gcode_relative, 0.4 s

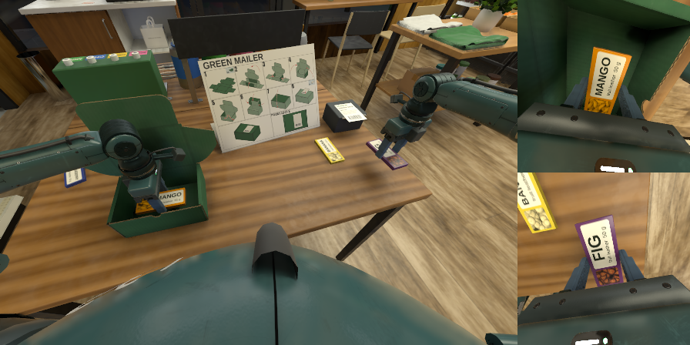R 580 -378 78, 1 0 -100, 39 -92 0, 54. L 380 283 57, 0 0 -100, -96 -28 0, 54. Base. Head 3 50. Camera 106 4 516, 64 4 -77, 6 -100 0

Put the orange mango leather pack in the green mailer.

T1 G91 G1 X0.0 Y0.0 Z0.0 A0.0 B0.0 C0.0 S51.1
T2 G91 G1 X0.2 Y-0.4 Z-32.7 A0.0 B0.1 C0.5 S70.8
